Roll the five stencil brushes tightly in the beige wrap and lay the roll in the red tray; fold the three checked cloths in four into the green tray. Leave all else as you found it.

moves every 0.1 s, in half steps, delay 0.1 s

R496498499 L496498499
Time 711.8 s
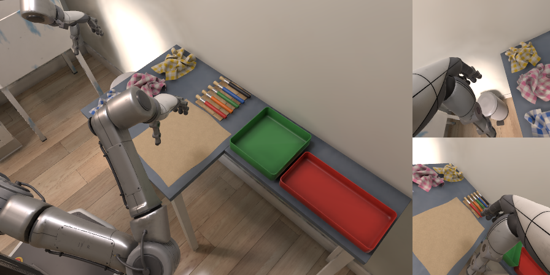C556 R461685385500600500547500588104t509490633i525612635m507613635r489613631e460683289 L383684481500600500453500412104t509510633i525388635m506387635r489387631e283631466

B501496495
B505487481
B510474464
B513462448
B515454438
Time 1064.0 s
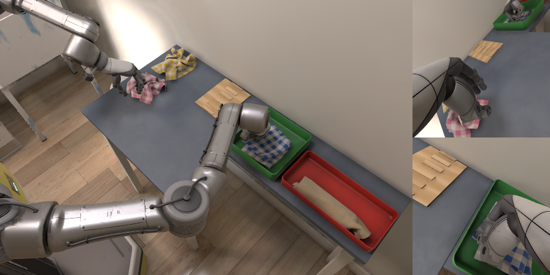C556 R521738405466594494564529571000t522547587i519551634m506547580r489543571e478671312 L419713445502600493405500468033t515474634i525425635m507424635r489424631e321630476

R491500490
R493500491
Ri499503501
hold
hold
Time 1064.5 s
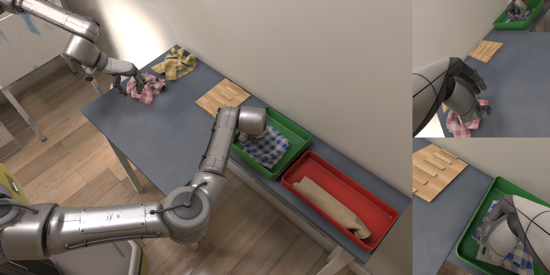C556 R520738403465594494564529571000t522547587i519551634m506547580r489543571e478671310 L419713445502600493405500468033t515474634i525425635m507424635r489424631e321630476

R498496499i499503501
R498492499
R500484500i499503501
R500476500
R501472498503496499500i500499500
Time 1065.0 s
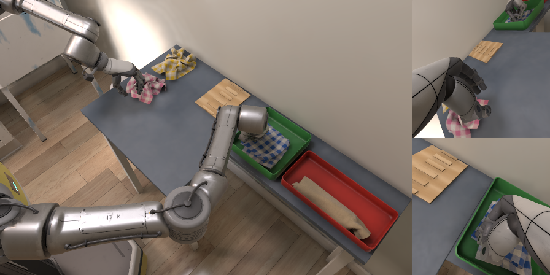C556 R520736403465594493564529571000t522547587i518554635m506547580r489543571e478670310 L420713445502600493405500468033t515474634i525425635m507424635r489424631e321630476

R500472496504492500500i500498499
R500474494508486501500
R500474494513480500500i500499500
R499476491515474501500i500498500
R499476491515472499500i500499500
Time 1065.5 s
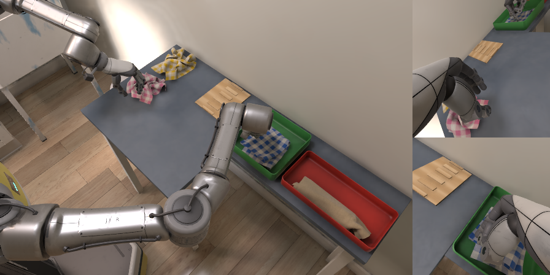C556 R521729402466594497551521583000t522547587i519551634m506547580r489543571e479668307 L419713445502600493405500468033t515474634i525425635m507424635r489424631e321630476

R499478491515472499500
R499478491515472501500
R499476491515472501500i500501500
R499476491515472501500
R497476490515472501500
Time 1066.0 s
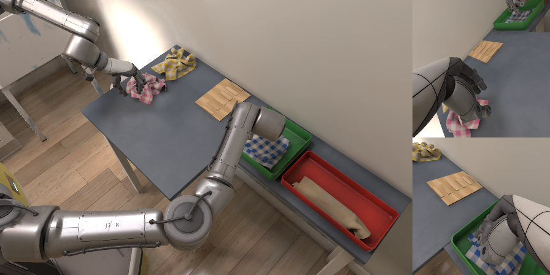C556 R521724400467594501528509595000t522547587i519549634m506547580r489543571e479669305 L419713445502600493405500468033t515474634i525425635m507424635r489424631e321630476

R497476490516472502500
R499478491515472499500i500502501
R499480491513474500500
R498482495511480500500
R497488497508486501500
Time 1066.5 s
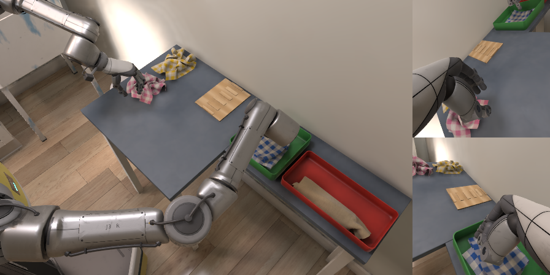C556 R521720398466594505508498600000t522547587i519551634m506547580r489543571e479670307 L419713445502600493405500468033t515474634i525425635m507424635r489424631e321630476

R497492497
hold
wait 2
Ri499501500
Rt499501508i498510502
Rt496494529i497523505
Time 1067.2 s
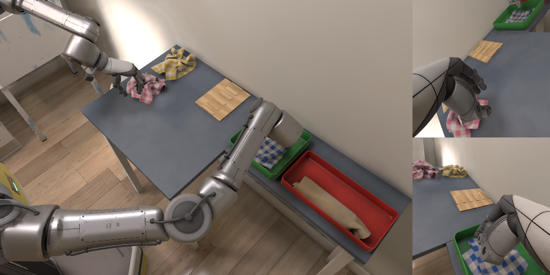C556 R521719398466594505505497600000t522548588i519551634m506547580r489543571e479670307 L419713445502600493405500468033t515474634i525425635m507424635r489424631e321630476

Rt491470545i496546503
Rt487445537i498552499
Rt490450517
Rt495472501i501523495
Rt499490498
